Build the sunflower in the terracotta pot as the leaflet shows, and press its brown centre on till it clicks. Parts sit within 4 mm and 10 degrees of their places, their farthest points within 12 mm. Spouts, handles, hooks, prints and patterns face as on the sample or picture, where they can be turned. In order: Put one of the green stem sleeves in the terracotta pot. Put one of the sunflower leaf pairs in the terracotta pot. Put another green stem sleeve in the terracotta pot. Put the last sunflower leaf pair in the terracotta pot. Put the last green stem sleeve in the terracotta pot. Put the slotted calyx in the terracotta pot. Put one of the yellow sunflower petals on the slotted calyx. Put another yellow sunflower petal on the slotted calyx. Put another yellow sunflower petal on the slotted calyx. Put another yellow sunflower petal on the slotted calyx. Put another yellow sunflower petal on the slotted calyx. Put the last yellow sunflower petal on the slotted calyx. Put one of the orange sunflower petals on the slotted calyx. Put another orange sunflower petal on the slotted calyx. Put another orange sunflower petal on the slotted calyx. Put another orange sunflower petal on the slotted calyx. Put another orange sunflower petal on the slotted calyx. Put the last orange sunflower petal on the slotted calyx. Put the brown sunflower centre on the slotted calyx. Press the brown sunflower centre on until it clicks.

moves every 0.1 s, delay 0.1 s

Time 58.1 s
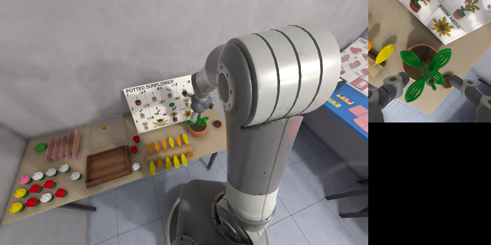C554 R522655384504597523553479582071t500452676i530624658m500546678r470623658e526526291

R500476500
R500466499499498500500
R500462500499495500500
R499467502498490499500
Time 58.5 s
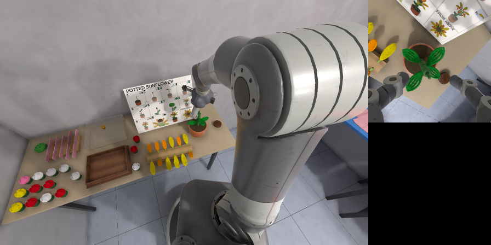C554 R522644384503597522551479584071t500452676i530625657m500546678r470625657e529524286

R499476502497485498500
R498482502497482498500
R498484502498481498500
R499485502498482497500
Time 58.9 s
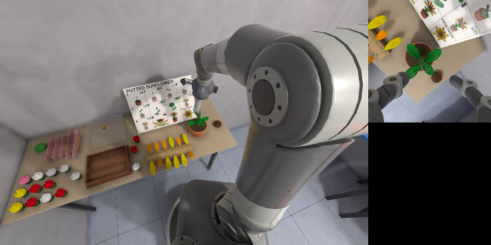C554 R521634384501598520533481593072t500452676i530625657m500546678r470625657e533523282

R499486502498482497500
R498487502498482497500
R498487502498482497500
R498487502498482497500
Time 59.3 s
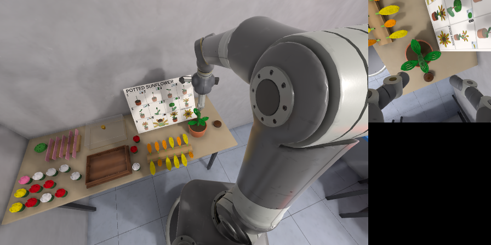C554 R520627385500599517501483599072t500452676i530625657m500546678r470625657e534523282

R499488502498482497500
R499487502499482497500
R498487502499482497500
R498487502500482497500
